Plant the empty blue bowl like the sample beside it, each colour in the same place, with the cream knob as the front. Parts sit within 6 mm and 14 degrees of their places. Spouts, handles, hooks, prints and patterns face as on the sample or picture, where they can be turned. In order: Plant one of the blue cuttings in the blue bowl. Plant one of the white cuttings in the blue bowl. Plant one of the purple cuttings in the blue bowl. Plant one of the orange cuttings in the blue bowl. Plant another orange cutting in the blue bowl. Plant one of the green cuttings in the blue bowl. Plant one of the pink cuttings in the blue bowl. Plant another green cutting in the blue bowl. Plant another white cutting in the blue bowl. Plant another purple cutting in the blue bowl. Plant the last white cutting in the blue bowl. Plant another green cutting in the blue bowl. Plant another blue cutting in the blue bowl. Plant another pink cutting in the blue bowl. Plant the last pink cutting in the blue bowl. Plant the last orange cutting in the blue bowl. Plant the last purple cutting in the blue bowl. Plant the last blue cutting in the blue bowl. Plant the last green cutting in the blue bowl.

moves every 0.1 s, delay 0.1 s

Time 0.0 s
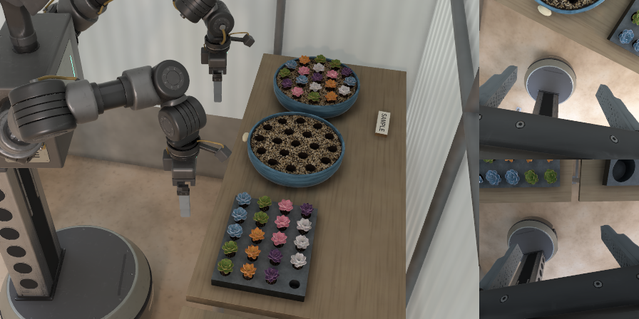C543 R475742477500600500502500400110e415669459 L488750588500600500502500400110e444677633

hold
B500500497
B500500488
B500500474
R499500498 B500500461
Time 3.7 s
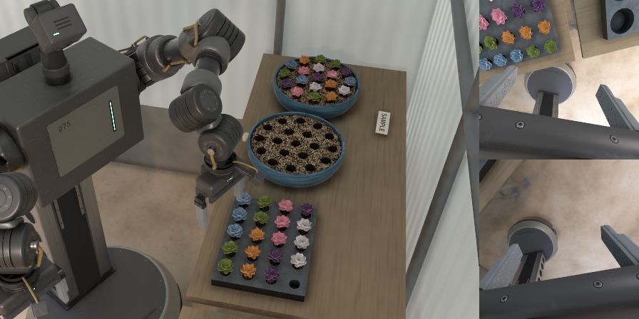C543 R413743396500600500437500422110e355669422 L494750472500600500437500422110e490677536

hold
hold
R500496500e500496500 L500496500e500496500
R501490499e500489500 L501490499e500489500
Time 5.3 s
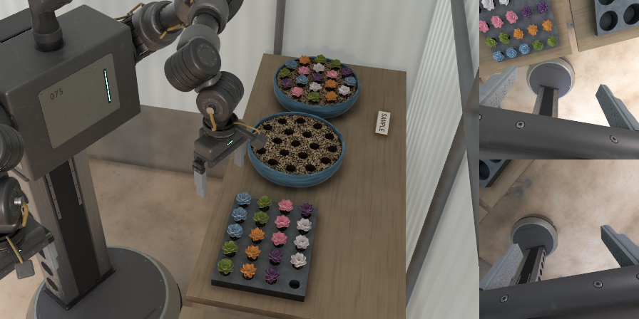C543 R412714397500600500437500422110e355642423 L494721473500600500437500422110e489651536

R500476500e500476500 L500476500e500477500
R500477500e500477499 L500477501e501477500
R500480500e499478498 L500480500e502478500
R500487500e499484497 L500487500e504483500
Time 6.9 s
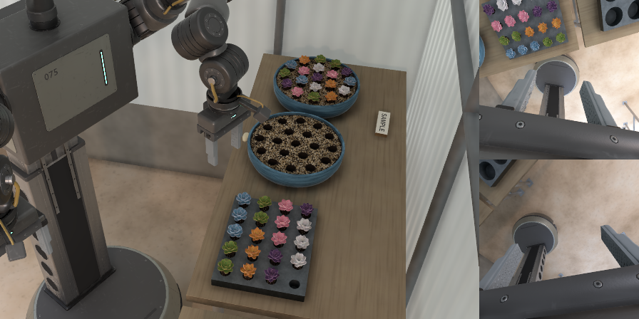C543 R412705397500600500437500422110e355632422 L497718489500600500433500425052e499638549

L511532551500504500500e535513542
R500500500 L510536547500504501500e532517538
L509539544500504501500
L508542542501504500500
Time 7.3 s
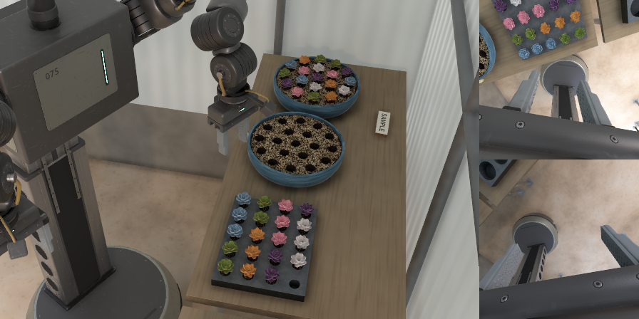C543 R412705397500600500437500422110e355632422 L501732506500600500429500429052e512644564

L508544540501504500500
L508545538500504500500
L507547536500505500500
L507549534500505500500
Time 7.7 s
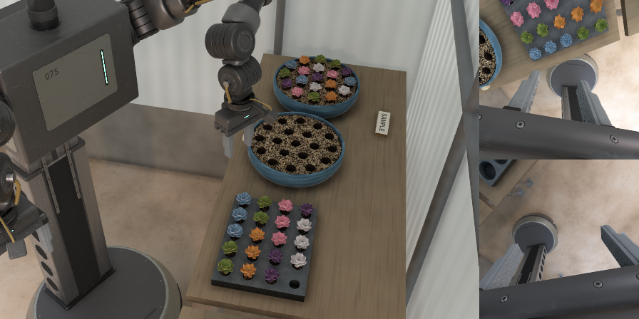C543 R412705397500600500437500422110e355632422 L504747519500600500426500433052e521655574

L506551532500504500500
L506552529500504500500
L505554526500504500500
L505555524500504500500
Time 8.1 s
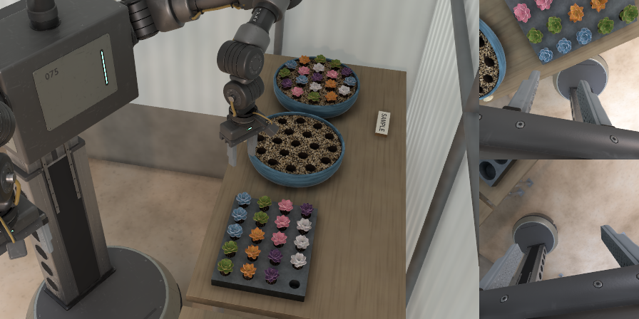C543 R412705397500600500437500422110e355632422 L506767530500600500422500437052e528669579

L504556521500504500500
L504556517500504500500
L503555513500504500500
L502552509500504500500e505548504
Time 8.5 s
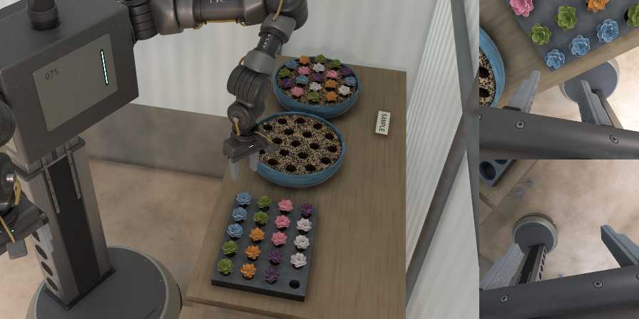C543 R412705397500600500437500422110e355632422 L508788537500600500419500441052e532686582

L501541506500504499500e504543505
L500528503e502530504
L500514501e500515501
Le500505500
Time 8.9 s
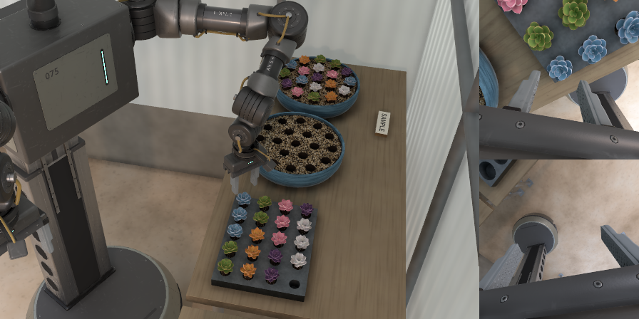C543 R412705397500600500437500422110e355632422 L508801539500600500417500444052e533698583

hold
hold
L500500500
L500503500
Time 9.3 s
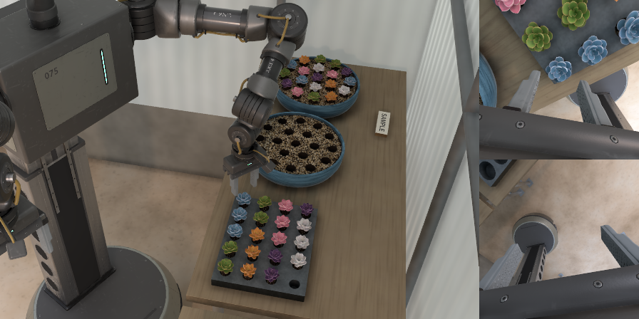C543 R412705397500600500437500422110e355632422 L508801538500600500417500444052e533699583

L501510499500501500500
L501518499
L501525499
L500526500500500500497
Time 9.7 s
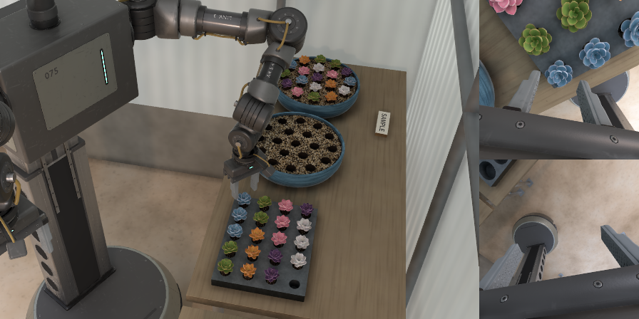C543 R412705397500600500437500422110e355632422 L508806538500600500417501445052e532703582

L500522500499500500496
L500515501499500500500e499509499
L500507500499500500497
L499502500500500500500
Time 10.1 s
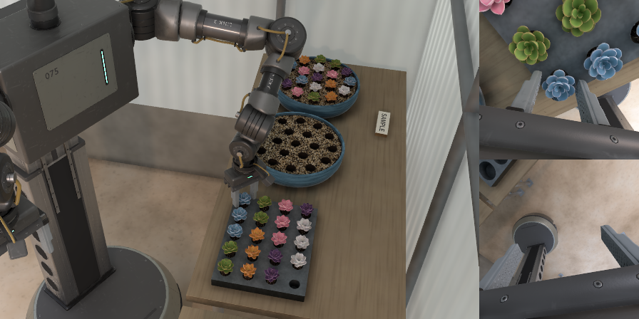C543 R412705397500600500437500422110e355632422 L508813538500600500417500445045e532707582

hold
L500500500500500500497
hold
L500500501500500500497
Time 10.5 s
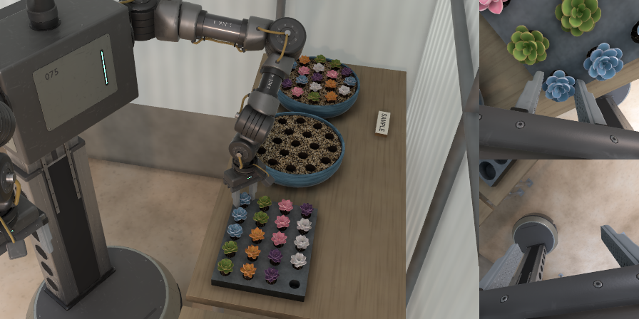C543 R412705397500600500437500422110e355632422 L508813538500600500417500445041e532707582

hold
hold
hold
L500491500500500500497
L501481501500500500496
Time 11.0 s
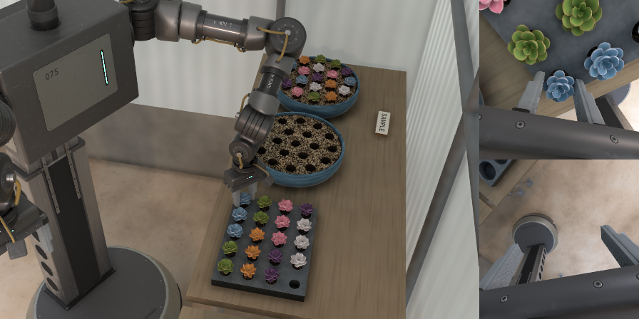C543 R412705397500600500437500422110e355632422 L508812538500600500417500445039e532707582

L503465505500500500508
L506456513
Re500499500 L514454526500500500508e502464536
L520461538
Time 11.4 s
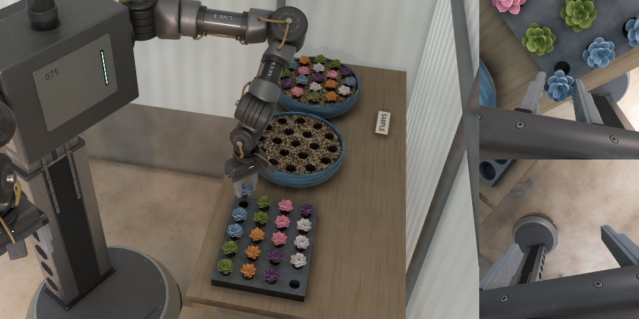C543 R412705397500600500437500422110e355632422 L510798542501600499417500445037e533696589

L525471548
L527479553
L529485555
L529488555e483493562
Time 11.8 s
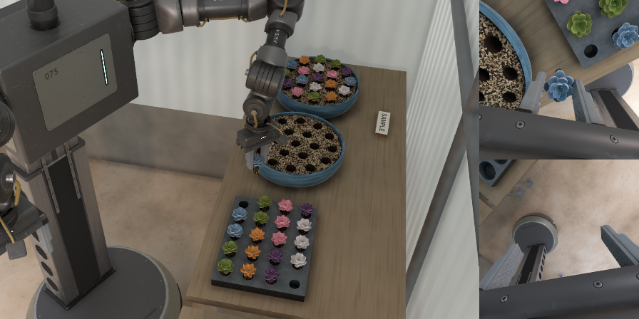C543 R412705397500600500437500422110e355632422 L520788561500600499417499445036e530690614

L529492555
L529494555
L529496555
L529497555
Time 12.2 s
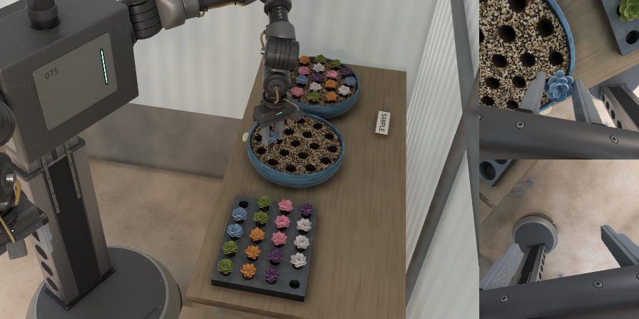C543 R412705397500600500437500422110e355631422 L530786579500600499417500445036e522690636

L530499556
L530501556
L530502556
L529502554
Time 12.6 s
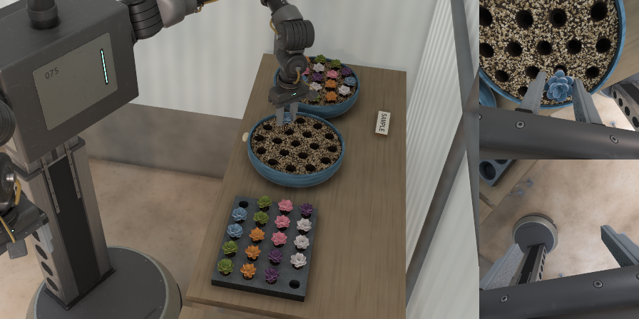C543 R412705397500600500437500422110e355631422 L541786600500600499417499445036e513694650

L527503552
L525504546
L519504535
L513502523
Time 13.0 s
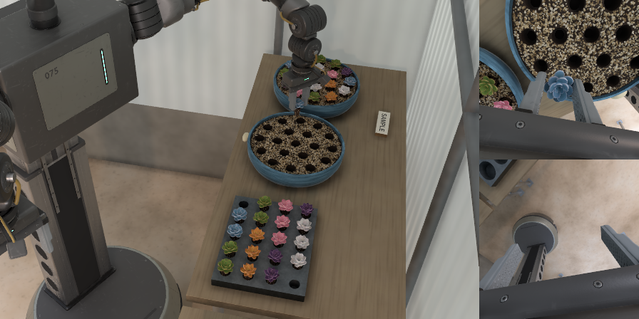C543 R412705397500600500437500422110e355631422 L551787619500600499417499445036e508697656

L506501511
hold
hold
hold
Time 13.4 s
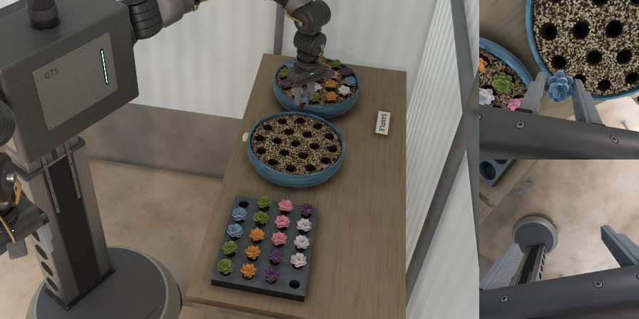C543 R412705397500600500437500422110e355631422 L554788623500600500417500445036e508697656

hold
L500510500
L500520500500499500500
L500530501
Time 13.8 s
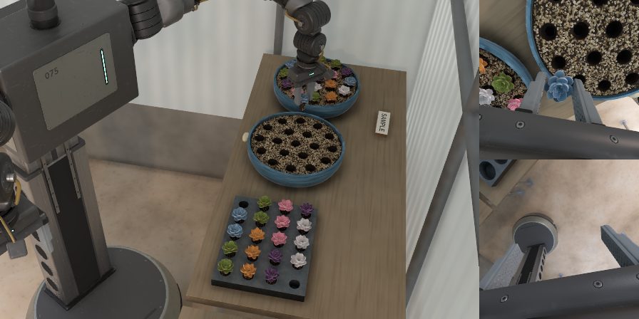C543 R412705397500600500437500422110e355631422 L554790623500600500417500445036e509697655

L500533500
L500531500
L499526500e505509493
L499518500e503508496
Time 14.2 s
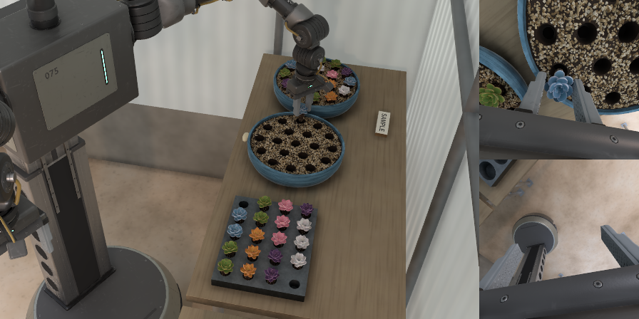C543 R412705397500600500437500422110e355631422 L554802623500600500417500444036e512699652

L499512500
hold
hold
L500500500
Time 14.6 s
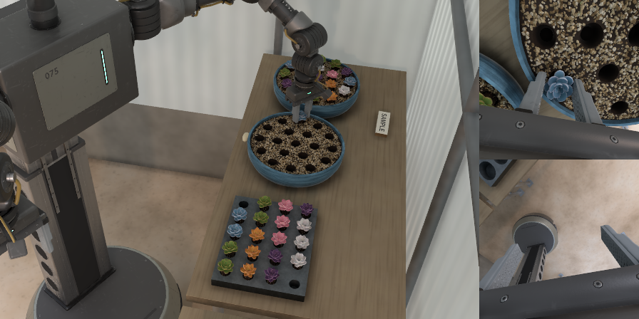C543 R412705397500600500437500422110e355631422 L554806623500600500417500444036e512701651

hold
hold
L500500500500500500510
hold
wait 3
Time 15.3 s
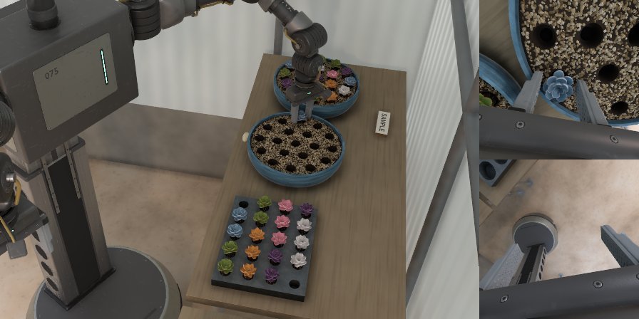C543 R412705397500600500437500422110e355631422 L554806623500600500417500444046e512701651

hold
L500496500
L500488500
L500479493
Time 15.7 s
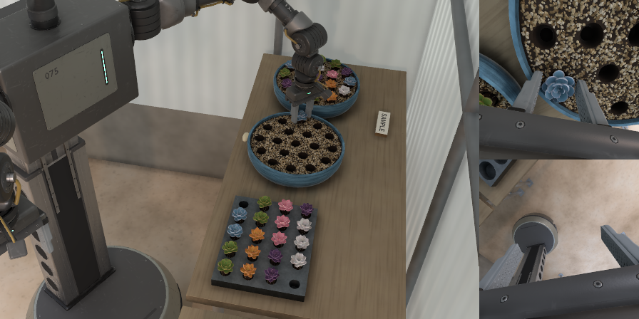C543 R412705397500600500437500422110e355631422 L554804623500600500417500444046e512700652

L499473481
L499474465
L498481451
L498489442501501501506
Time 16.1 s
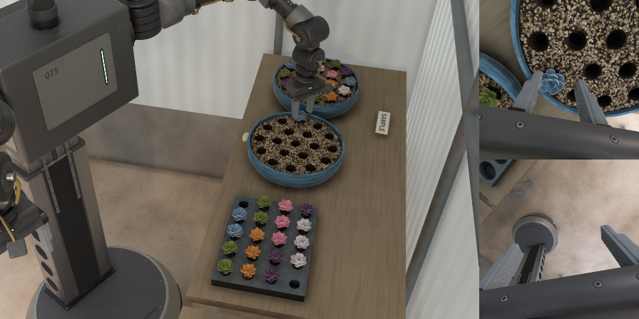C543 R412705397500600500437500422110e355631422 L553795612501600499417500444046e514698650

L498495439
L498497439500500500500
L498498440e524496459
L497498440
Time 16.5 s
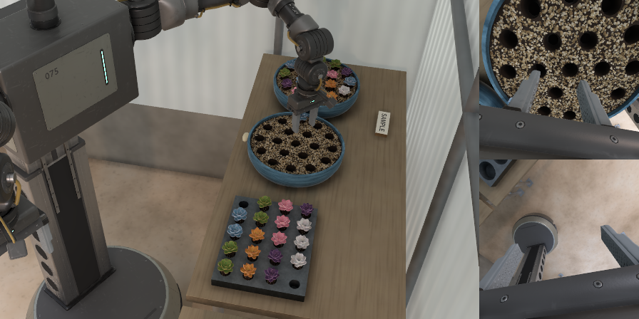C543 R413705397500600500437500422110e355631422 L552793589500600500417500444052e523698635

L498499440
L498501439
L498502439
L498503440
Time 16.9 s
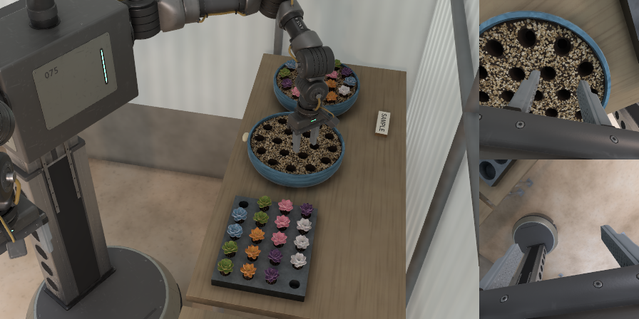C543 R412705397500600500437500422110e355631422 L552793570500600500417500444052e530698617

L498503441e511500446
L498504440
L497505440
L498506440
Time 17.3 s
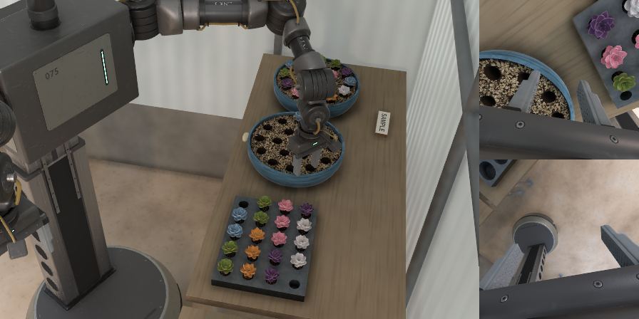C543 R412705397500600500437500422110e355632422 L551795547500600500417500444052e533699595

L498507441
L498509444
L498510448
L498511458
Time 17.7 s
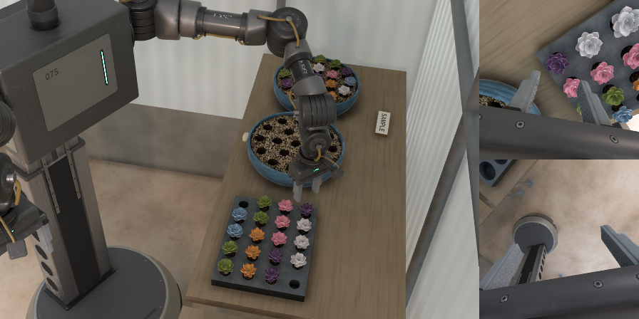C543 R412705397500600500437500422110e355632422 L550798523500600500417500444052e531703574

L499509470
L499505484
L499502494
hold
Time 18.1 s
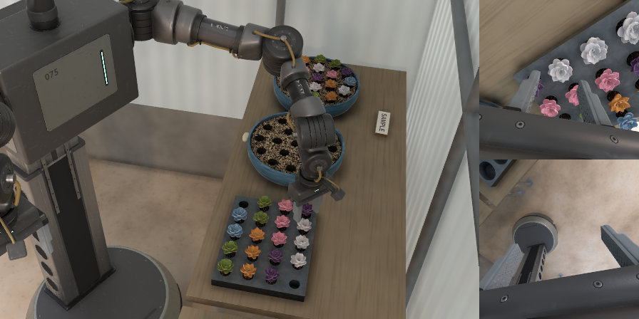C543 R412705397500600500437500422110e355632422 L549801514500600500417500444052e529705566

hold
L500500500
L500502500
L500508501
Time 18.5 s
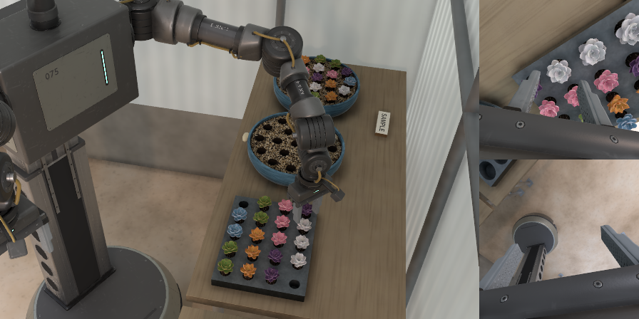C543 R412705397500600500437500422110e355632422 L549801514500600500417500444052e529705566

L500516501
L500523501
L500527500500500500497e496515491
L500523501
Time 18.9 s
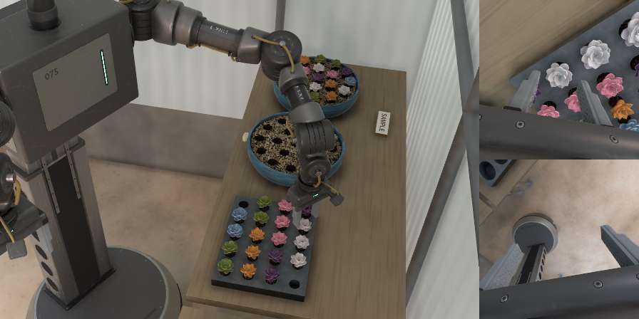C543 R412705397500600500437500422110e355632422 L549809515500600500417500444052e528710564

L500516500
L500508500500500500497
L500503500
L500500501500500500497
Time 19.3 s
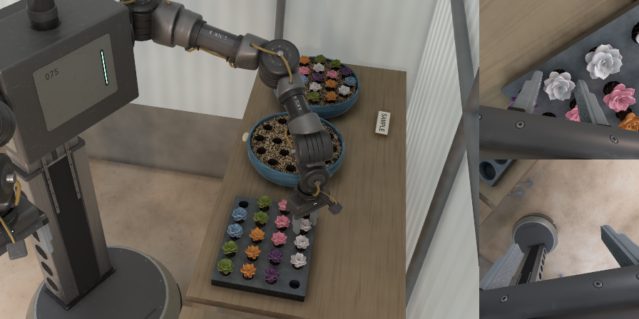C543 R412705397500600500437500422110e355632422 L549813515500600500417500444046e527713562

hold
L500500500500500500497
hold
hold
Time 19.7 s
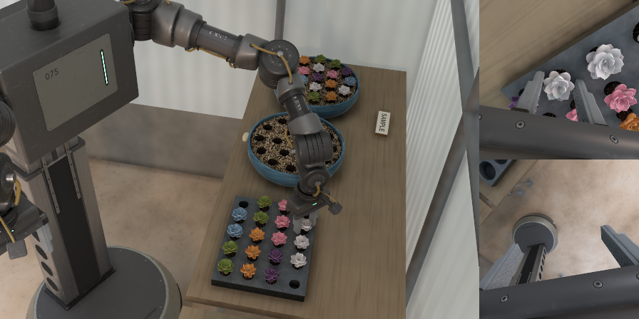C543 R412705397500600500437500422110e355632422 L549813515500600500417500444040e527713562

L500500500500500500497
hold
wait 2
L500492500500500500497
L500483501500500500496
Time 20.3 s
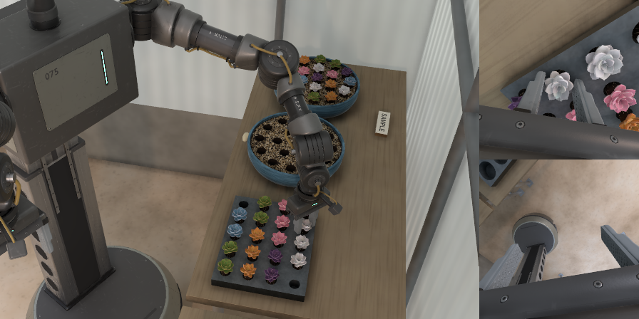C543 R412705397500600500437500422110e355632422 L549812515500600500417500444036e527712563

L501467505
L502457513
L504454527
L506462541e511472545
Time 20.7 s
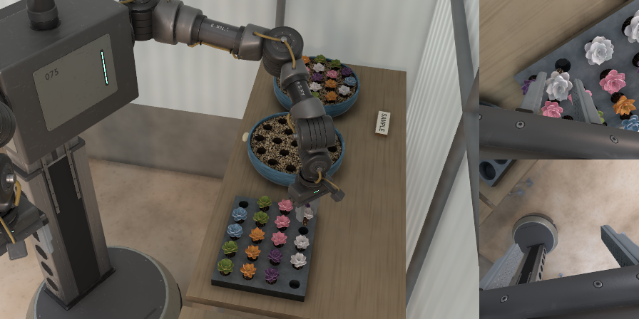C543 R412705397500600500437500422110e355632422 L550797521500600500417500444035e531703571

L508472552e509476552
L509478556
L509484558
L510487558
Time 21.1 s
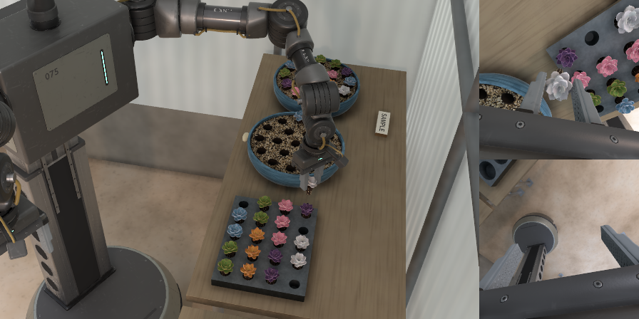C543 R412705397500600500437500422110e355632422 L554789542500600500417500444035e533696591

L510491558
L510493559
L510495560
L510496560e489497547
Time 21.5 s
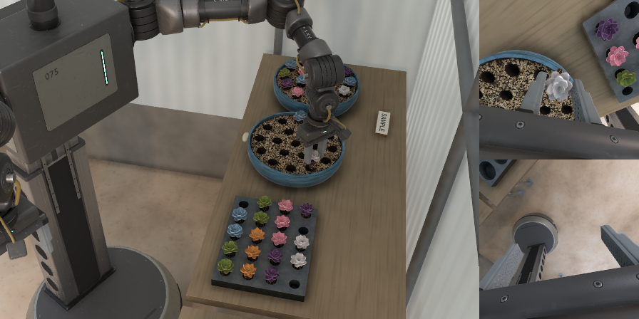C543 R412705397500600500437500422110e355632422 L557786561500600500417500444035e531694611

L510498560e488496546
L509499559
L510500559
L510502560
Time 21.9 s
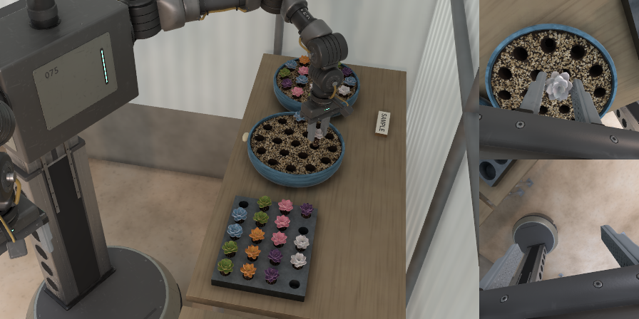C543 R412705397500600500437500422110e355631421 L561786584500600500417500444035e526693627

L510502560
L510503559
L509503556
L508503550
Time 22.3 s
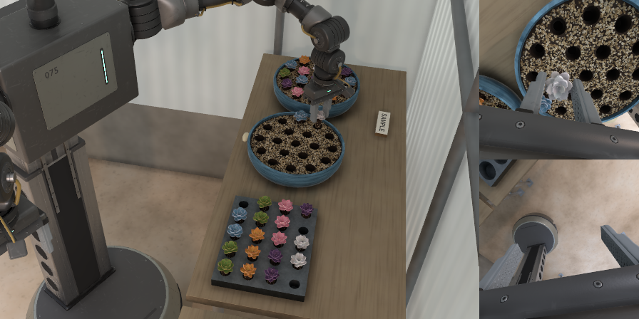C543 R412705397500600500437500422110e355631422 L566787609500600500417500444035e520695640

L506503537
L504502523
L502501511
hold
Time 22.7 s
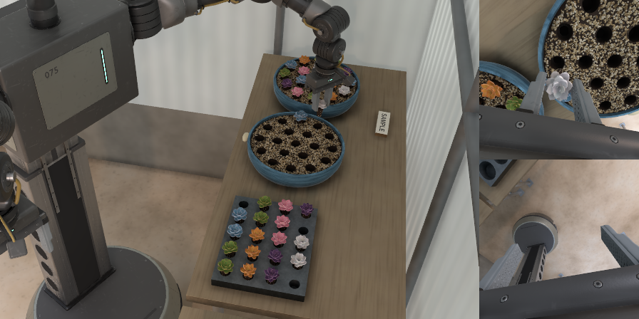C543 R412705397500600500437500422110e355631422 L567788617500600500417500444035e518696644

hold
hold
L500509500
L500520500
L500530500
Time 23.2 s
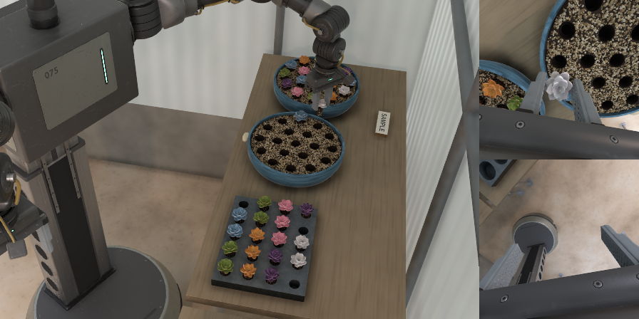C543 R412705397500600500437500422110e355631422 L567789617500600500417500444035e518697643

L500533499
L500531499e505509491
L499526500e505506492
L500518500
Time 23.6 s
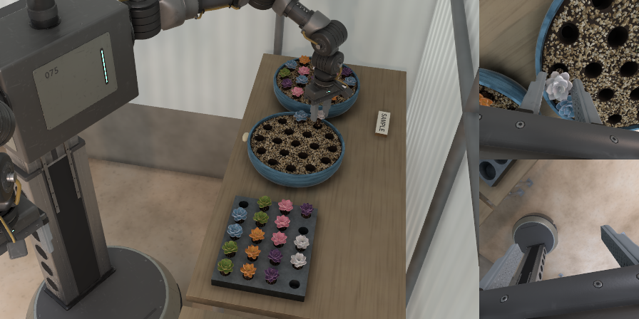C543 R413705397500600500437500422110e355632422 L567803617500600500417500444035e520701640

L500511500
hold
hold
L500500500
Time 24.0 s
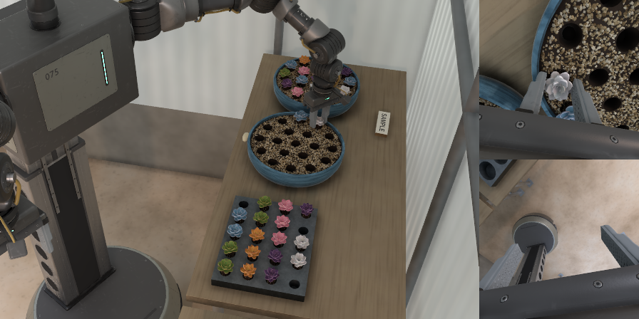C543 R412705397500600500437500422110e355632422 L567806617500600500417500444035e521702639

L500500500500500500497
L500500500500500500508
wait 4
L500500500500500500511
hold
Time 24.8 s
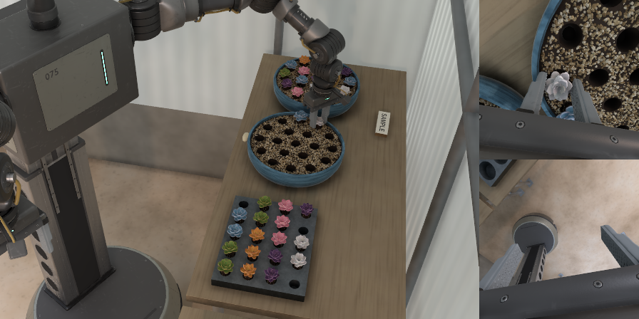C543 R412705397500600500437500422110e355632422 L567806617500600500417500444045e521702639

hold
hold
L500495500
L500488500
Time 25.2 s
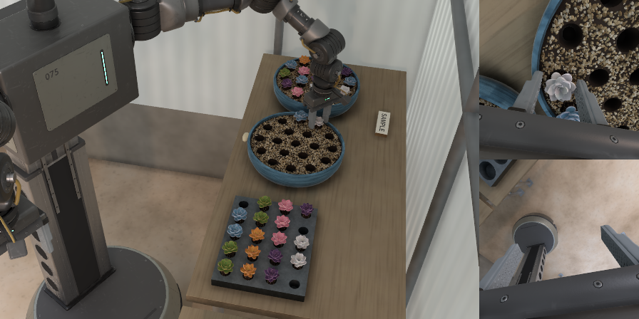C543 R412705397500600500437500422110e355632422 L567805617500600500417500444045e521701639

L499478492
L496472480
L493473464
L491481450
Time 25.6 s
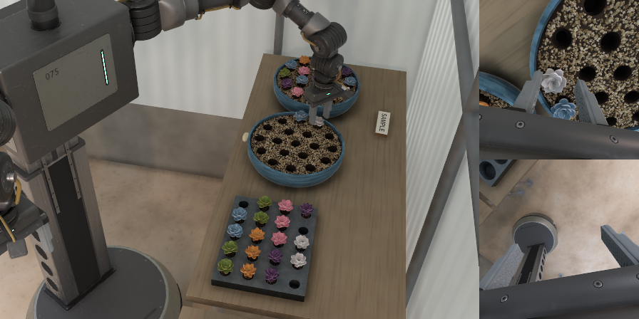C543 R412705397500600500437500422110e355632422 L566796611500600500417500444045e520698639

L490489442500500500506
L491495438
L490498439e517497465
L490500439e517497460
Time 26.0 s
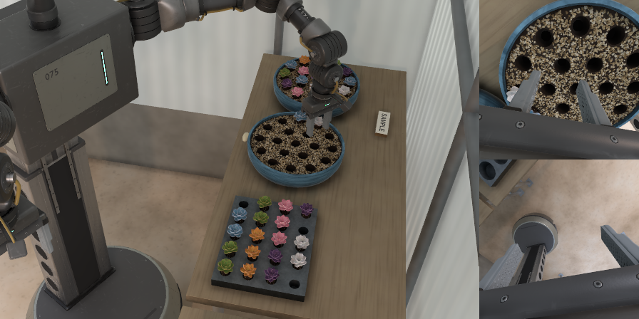C543 R412705397500600500437500422110e355632422 L562793588500600500417500444051e526697629

L489500440
L489502439
L490503439
L490505439
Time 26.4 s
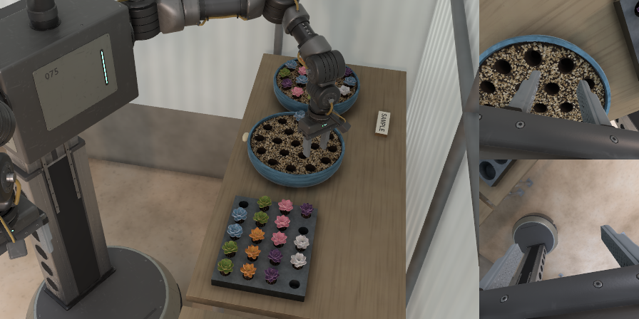C543 R412705397500600500437500422110e355632422 L558794565500600500417500444051e531697612

L490506440
L490508440e506505446
L491509442
L491511446
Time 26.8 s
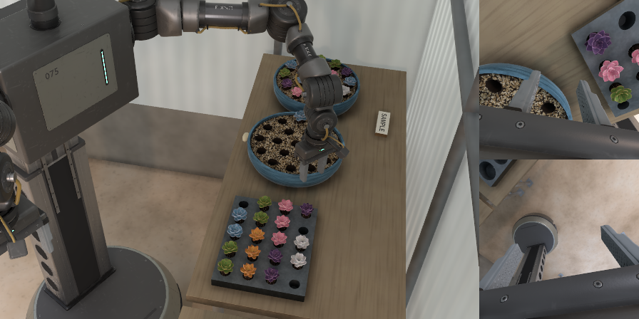C543 R412705397500600500437500422110e355631422 L555797543500600500417500444051e533700592

L492512457
L495510470
L497507484
L499503493
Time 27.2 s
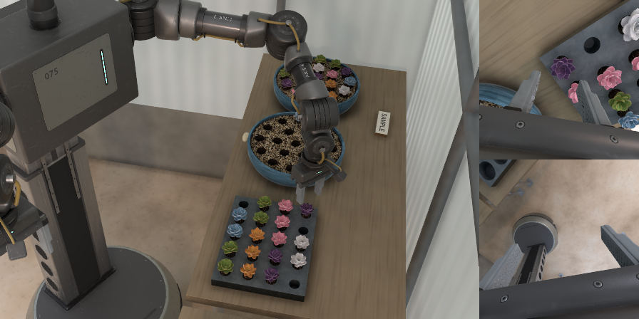C543 R412705397500600500437500422110e355631422 L552801529500600500417500444051e532703580

hold
hold
hold
L500508501
L500516501
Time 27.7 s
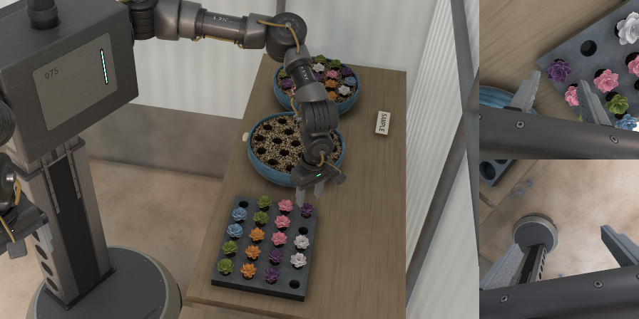C543 R412705397500600500437500422110e355631422 L552801529500600500417500444051e532704579

L500525502
L500527501500500500497
L500524500
L500516499
